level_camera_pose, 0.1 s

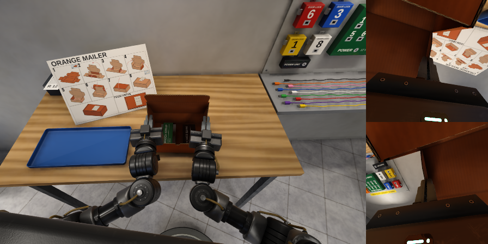R 90 543 426, 12 1 99, -99 -5 12, 3. L -133 543 432, -6 14 99, -100 4 -7, 3. Base. Head 7 53. Camera 696, 0 79 61, 100 0 0
R522636356512501599401495512003 L467636358494514599400504493003 B500500500 E500500

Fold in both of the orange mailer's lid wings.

R523641354508501600400497508000 L466641356498515599400504497000
